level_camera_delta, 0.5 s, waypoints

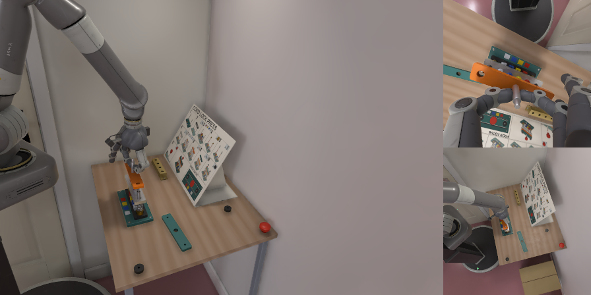R -278 582 908, -7 100 4, -74 -8 67, 8, tips 0 -18 157, 30 95 176, 0 13 160, -30 95 176. Base. Camera 1543, 4 46 89, 100 -9 0

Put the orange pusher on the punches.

R500505499501499497492t500511494i500500500m500483489r500500500 B500500500
